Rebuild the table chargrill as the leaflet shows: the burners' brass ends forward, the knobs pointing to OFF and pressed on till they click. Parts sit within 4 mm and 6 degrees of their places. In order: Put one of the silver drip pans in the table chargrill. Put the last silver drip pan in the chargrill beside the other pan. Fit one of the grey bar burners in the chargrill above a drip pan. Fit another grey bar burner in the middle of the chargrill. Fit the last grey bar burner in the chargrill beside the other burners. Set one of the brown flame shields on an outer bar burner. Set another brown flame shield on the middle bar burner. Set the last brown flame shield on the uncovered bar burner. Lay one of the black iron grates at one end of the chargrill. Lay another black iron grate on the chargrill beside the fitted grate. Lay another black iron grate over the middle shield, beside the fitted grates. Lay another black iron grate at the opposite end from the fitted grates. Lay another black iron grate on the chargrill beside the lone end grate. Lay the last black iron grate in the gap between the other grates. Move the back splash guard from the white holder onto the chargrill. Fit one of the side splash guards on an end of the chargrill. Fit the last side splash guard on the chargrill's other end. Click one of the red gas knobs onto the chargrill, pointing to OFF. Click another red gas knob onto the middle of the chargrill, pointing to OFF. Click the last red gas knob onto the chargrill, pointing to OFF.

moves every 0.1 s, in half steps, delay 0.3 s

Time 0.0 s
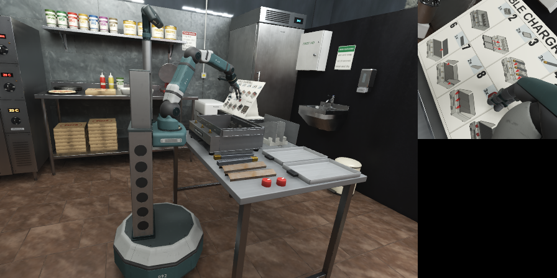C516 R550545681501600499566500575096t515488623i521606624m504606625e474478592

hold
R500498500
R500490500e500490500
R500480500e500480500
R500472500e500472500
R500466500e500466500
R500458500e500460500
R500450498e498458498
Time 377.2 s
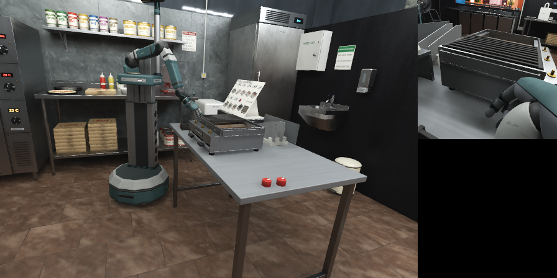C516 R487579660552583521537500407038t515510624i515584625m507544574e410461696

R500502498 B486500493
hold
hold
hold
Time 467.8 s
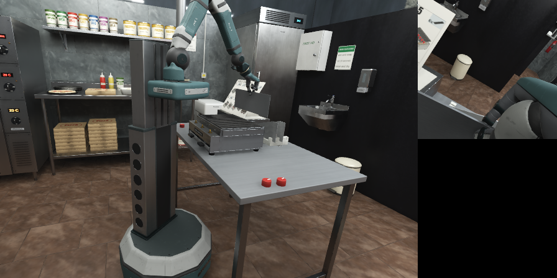C516 R566529599503598521596491526000t515542624i517553625m506545562e491408552

hold
R498498500
R498494500
hold
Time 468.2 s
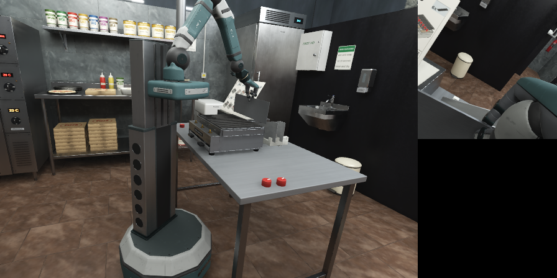C516 R566536599503598521596491525000t515542624i517553625m506545562e497412555

hold
R498496498502502500500
R498496498504506502500
R498496496506508505500
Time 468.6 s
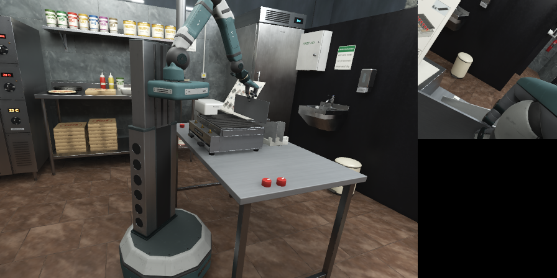C516 R566536599503598522596491525000t515542624i517553625m506545562e498412555

R500496496506508503500
R500496496506508503500
hold
R498496498502502502500
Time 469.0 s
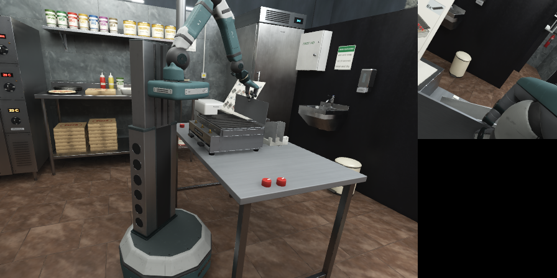C516 R565536598502597524597493521000t515542624i517553625m506545562e498412555

hold
hold
R504490500502502500500
R508484501504504500500
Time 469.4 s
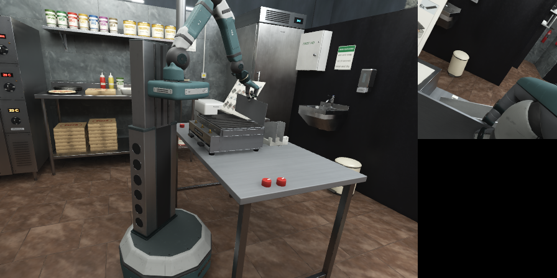C516 R566537598501597526598494518000t515542624i517553625m506545562e498412555

R508482501504506500500
R506486501504504500500t507526487
R504490500502502500500
hold
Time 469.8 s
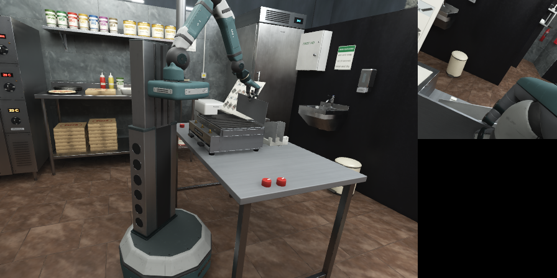C516 R567535598502596528599494516000t515542624i517553625m506545562e498412555

R498496500
hold
hold
hold
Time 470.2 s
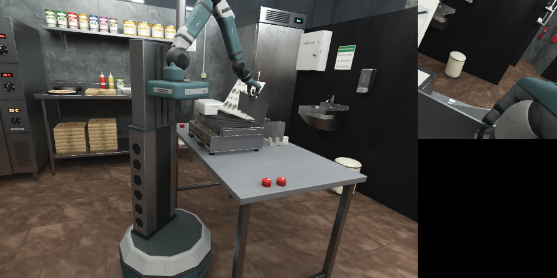C516 R568534598502596529599494514000t515542624i517553625m506545562e498412554

hold
R498496500
hold
hold
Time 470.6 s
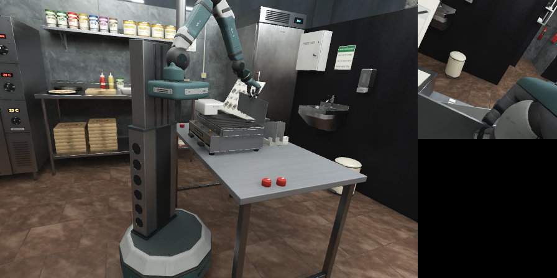C516 R568534598502596529599494514000t515542624i517553625m506545562e498412554

hold
R502502498
R506510499500502500500
R504512498
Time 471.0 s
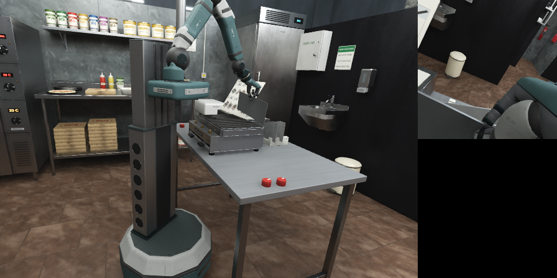C516 R568534598502596529599494514000t515542624i517553625m506545562e498412555

R498506498
R489500495
R485498494
R490502497
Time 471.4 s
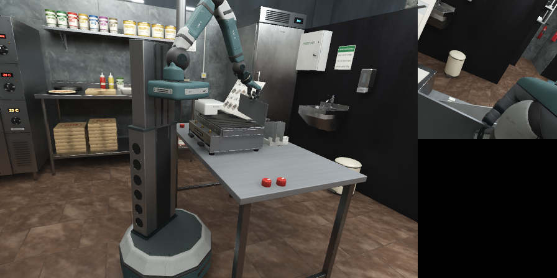C516 R569537598502596529599494514000t515542624i517553625m506545562e500413555

R496506500
R500508500
R502508498
R502508496
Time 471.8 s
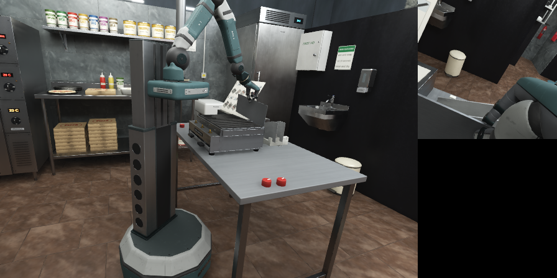C516 R567539597502596529599494514000t515542624i517553625m506545562e500413556

R500508496
R498506498
R496506500500498500500
R494508501498496500500
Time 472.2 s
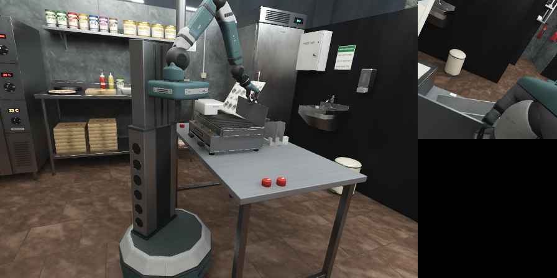C516 R567541597502596529599494513000t515542624i517553625m506545562e502415557

R494510501
R492510501498496498500
R492506501
R494502499
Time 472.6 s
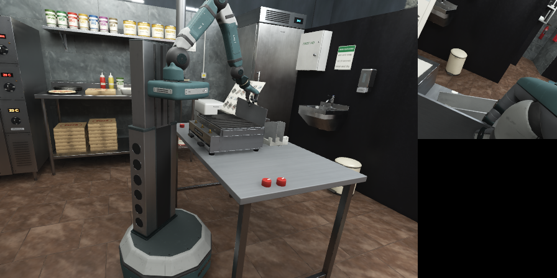C516 R566544597502596528599494515000t515542624i517553625m506545562e504416558

hold
hold
hold
R498502504500498500500
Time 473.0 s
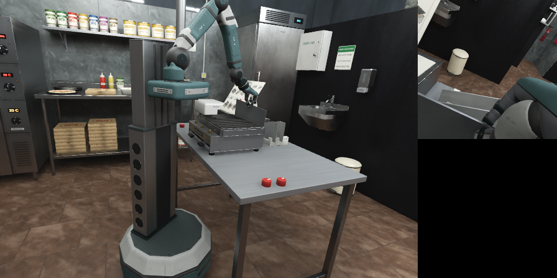C516 R565546597502596527598493517000t515542624i517553625m506545562e506417559

R497508508
R497510508
R498510504
R498510500
R498506500500500500500
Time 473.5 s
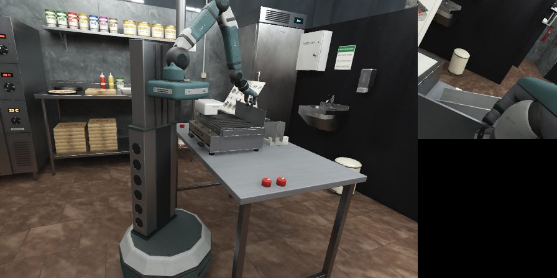C516 R565548598502596527598493518000t515542624i517553625m506545562e507418560

R498504500
hold
hold
R498506500t503514495i502487495
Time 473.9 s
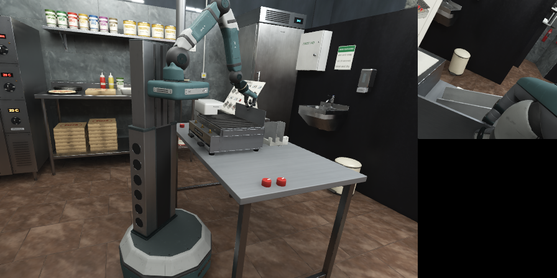C516 R565550599502596527598493518000t516542624i517553625m506545562e508420561

Rt500499500i500499500
R498506500t500498500i500502500
Rt500496500i500504500
Rt500494500i499506499m500500502
Rt500493500i499506500m500497504
Rt500496500i499504500m500499507
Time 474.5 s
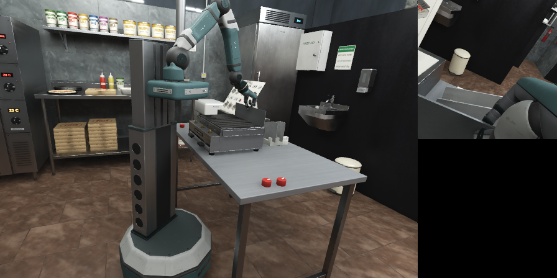C516 R565550599502596527598493518000t515540624i516554626m506545562e509420561

Rm500500504
Rm500500503
Rm500501504
hold
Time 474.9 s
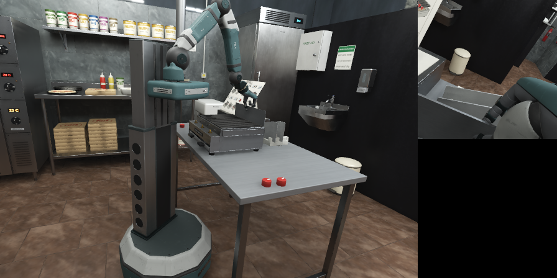C516 R565551599502596527598493518003t515533624i516561625m506543567e509421561

Rm500501503
Rm500500502
R500488500
R500464500m500500501
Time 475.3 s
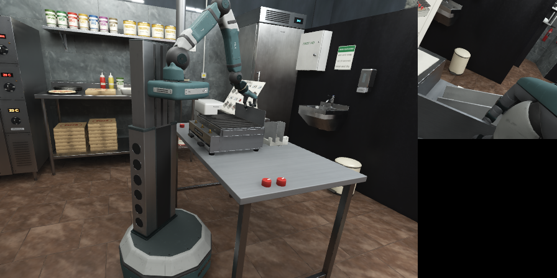C516 R565551599502596527598493518004t515533624i516561625m507544572e509421561

R502440500
R504420500
R529432507496498500500t500499500
R569470518494496497500
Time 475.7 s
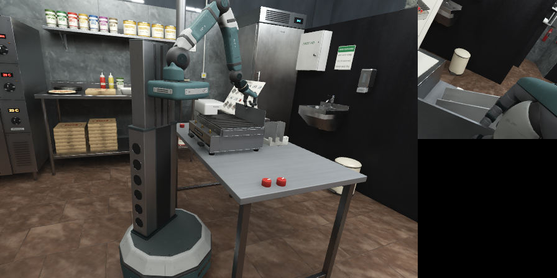C516 R565547599502596527598493518004t515533624i515561625m507544573e506418560

R600504523492494497500
R610516524490494497500
R606516520490494495500
R605518513491494493500
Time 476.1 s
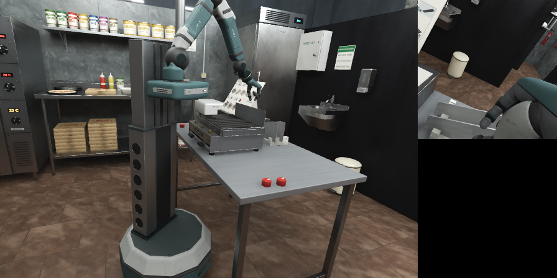C516 R572535600502597525598493519005t515533624i515561625m507544574e501414556

R608522510491494493500
R608526508490494495500
R606530504490494495500
R607532500491494493500
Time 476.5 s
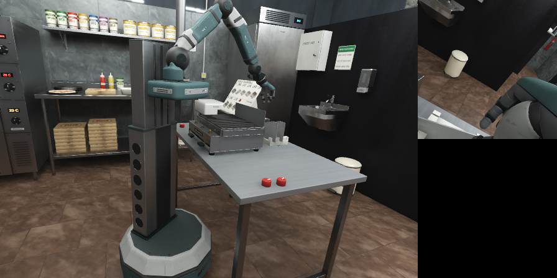C516 R595539605504598518597492524005t515532624i515561625m507544574e514424560

R601532495491494493500
R592532490490494495500
R576528488490494495500
R555522490492496495500
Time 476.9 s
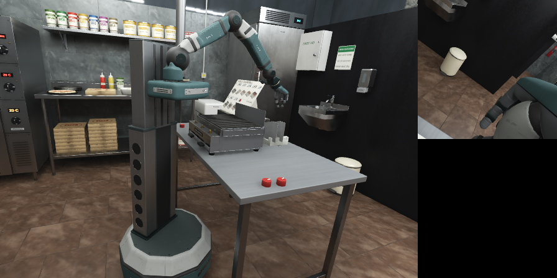C516 R618545606506599510595491529005t515532624i515561625m507544574e526439563

R533514494496498496500
R513506495
hold
hold
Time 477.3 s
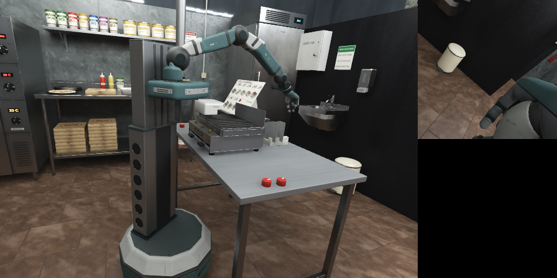C516 R635551604508600504594491534005t515532624i515561625m507544574e535453563

hold
R500500500
hold
R502500500
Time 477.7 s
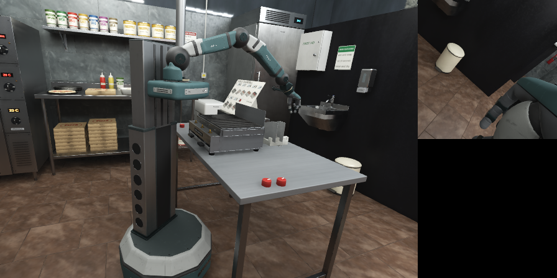C516 R636551604509599504593490534005t515532624i515561625m507544574e536455563

hold
hold
hold
B499500500
B490500502
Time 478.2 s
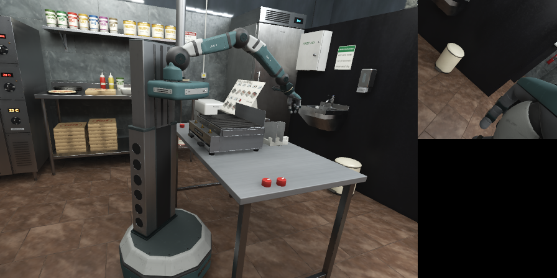C516 R637552604509599504593490534005t515532624i515561625m507544574e536455563

B475500504
B462500507
B459500508
B466500507
B481500504
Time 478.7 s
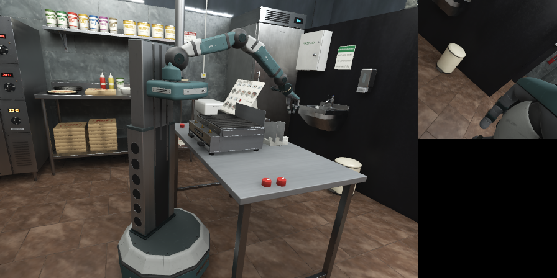C516 R633552607509600504593490534005t515532624i515561625m507544574e532455566

B488500496
B481500484
B467501474
R492494503 B460501470
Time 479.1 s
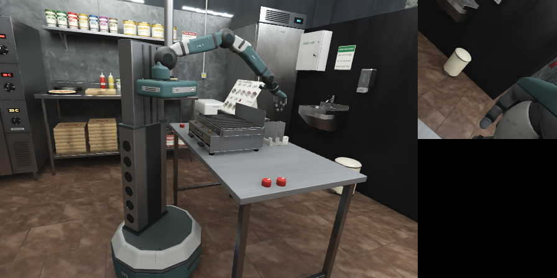C516 R619551618510599504593490536005t515532624i515561625m507544574e519455574

B464501474
B479500484
hold
R504504498
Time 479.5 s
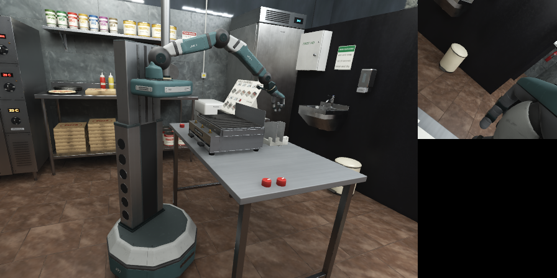C516 R612551612510599503595490530005t515532624i515561625m507544574e510455575

R500500500
hold
hold
hold
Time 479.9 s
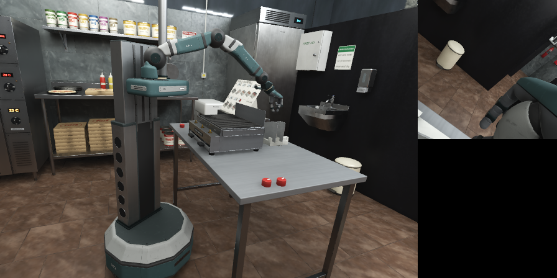C516 R610552609510599503596490527005t515532624i515561625m507544574e506455575

hold
hold
R500502500
R500520496
